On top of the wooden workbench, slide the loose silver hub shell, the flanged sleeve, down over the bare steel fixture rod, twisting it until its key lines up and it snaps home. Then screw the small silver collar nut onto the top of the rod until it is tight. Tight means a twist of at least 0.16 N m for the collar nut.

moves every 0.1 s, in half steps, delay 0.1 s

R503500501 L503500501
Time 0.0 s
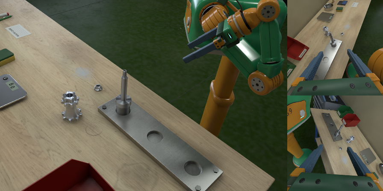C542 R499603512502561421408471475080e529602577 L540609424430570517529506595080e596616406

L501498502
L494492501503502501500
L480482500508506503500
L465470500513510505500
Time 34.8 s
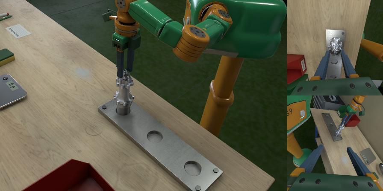C542 R499603512502561421408471475080e529602578 L495635429500600500545500589035e536587400

L503498501501388502500e501492502
L503498501500390500500
L503500501500390500500
L503500501501396502500
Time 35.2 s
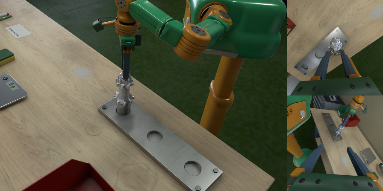C542 R499603512502561421408471475080e529602578 L495635429500600500466500594035e536586400

L503500501501434502500
hold
hold
L503500501500500500465
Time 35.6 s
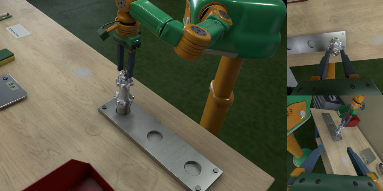C542 R499603512502561421408471475080e529602577 L495635429500600500432500574035e537586400

hold
hold
hold
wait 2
L503500501500524500500
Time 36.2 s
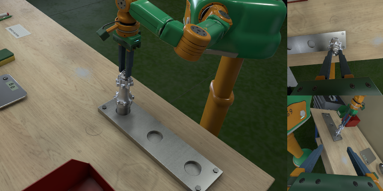C542 R499603512502561421408471475080e529602577 L495635429500600500432500573021e537586400

L503500501500564500500
L503502501499594498500
L503502501497602499500
L503502501498604501500
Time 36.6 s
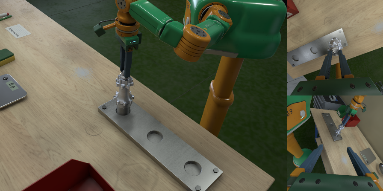C542 R499603512502561421408471475080e529602577 L495635429500600500475500597021e536587400

L502502499500604500500
L502502499500604500500
L503500501498604501500
L502500499497604499500
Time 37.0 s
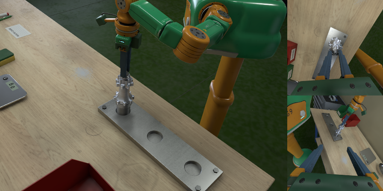C542 R499603512502561421408471475080e529602577 L495635429500600500548500588021e536588400

L502502499497606499500
L502502499498604501500
L502502499500604500500
L500502500499604498500
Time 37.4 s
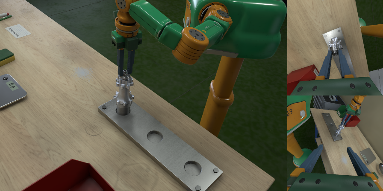C542 R499603512502561421408471475080e529602577 L495635429500600500596500530021e536589400

L502502499498604501500
L502502499498604501500
L500502500497604499500
L502502499497604499500
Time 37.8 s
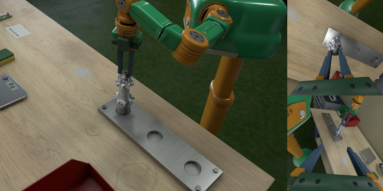C542 R499603512502561421408471475080e529602577 L495635429500600500590500455021e535590400

L502502499497604499500
L502502499497604499500
L502502499497604499500
L502502499497604499500
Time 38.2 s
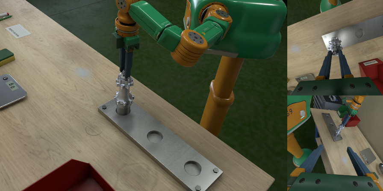C542 R499603512502561421408471475080e529602577 L495635429499600500534501406021e535591400

L502502499497604499500
L502502499497582499500
L502502499497542499500
hold
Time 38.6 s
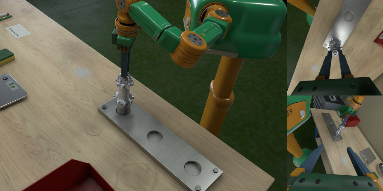C542 R499603512502561421408471475080e529602577 L495635429500600501471500404021e535592400

hold
L502500499500502500514
hold
L500498500498486501500
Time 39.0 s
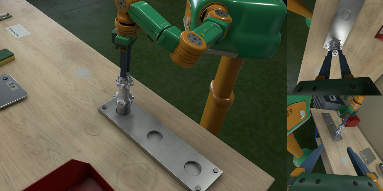C542 R499603512502561421408471475080e529602577 L495636429500600501468501405034e535592400

L502496499498466501500
L503496501501434502500
L503498501501404502500
L503500501500392500500
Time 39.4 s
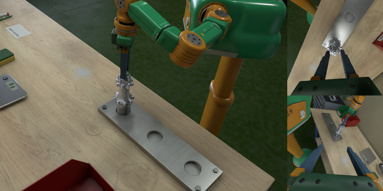C542 R499603512502561421408471475080e529602578 L494635429500600500502500400035e535592400

L503500501500388500500e502494499
L503500501501388502500
L503500501501390502500
L503500501503390501500
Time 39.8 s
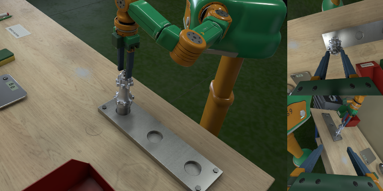C542 R499603512502561421408471475080e529602578 L494635429500600499574500433035e535591400

L503500501501388502500
L503500501501388502500
L503500501501390502500
L503500501501388502500e504494498
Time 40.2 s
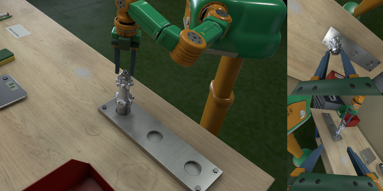C542 R499603512502561421408471475080e529602578 L494635429500600500600500507035e535591400

L503500501501388502500
L503498501501390502500
L503498501501390502500
L503500501501388502500
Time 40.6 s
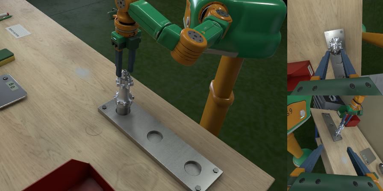C542 R499603512502561421408471475080e529601578 L494635429500600500563500578035e535590400

L503500501501388502500
L503500501501390502500
L503500501501390502500e499490503
L503500501501390502500
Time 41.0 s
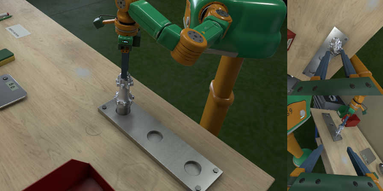C542 R499603512502561421408471475080e529602578 L494635429500600500487500599035e535589400

L503498501501396502500
L503500501500434500500
L502500499500476500500
L502500499500496500500
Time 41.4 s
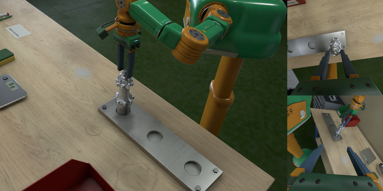C542 R499603512502561421408471475080e529602578 L494635429500600500433500575035e536589400

L503500501500500500465
hold
hold
hold
